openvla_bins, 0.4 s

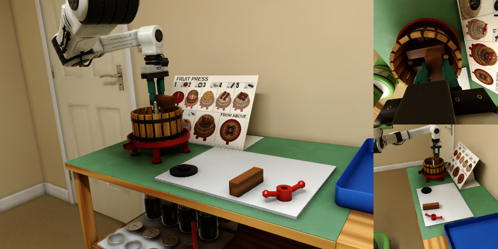R -114 -107 1211, 7 97 24, 74 -21 64, 29. Base. Camera 391, -7 -97 -24

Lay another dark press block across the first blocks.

131 165 136 128 128 128 0 128 128 128
